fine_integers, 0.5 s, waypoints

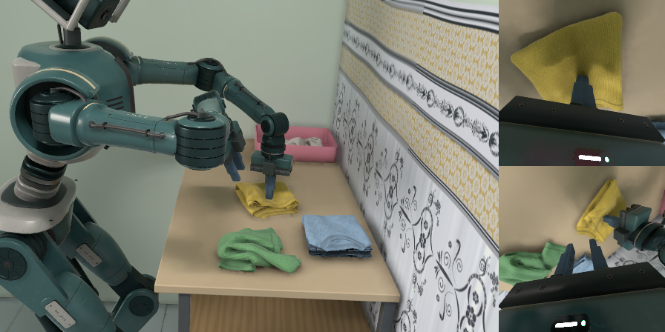R 417 -1 143, 37 31 -88, 30 86 43, 29. L 519 131 21, 1 1 -100, 95 -31 0, 0. Base. Camera 344 -1238 646, 8 93 -37, 100 -6 6
41719,-102,14311,5359,27224,5545,2906,51928,13101,2100,-25392,-18477,-131,0,0,0,0

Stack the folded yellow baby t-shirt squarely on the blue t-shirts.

41748,-95,14240,5360,27227,5545,2830,48601,13323,1916,-25388,-18473,-129,33,1,0,0
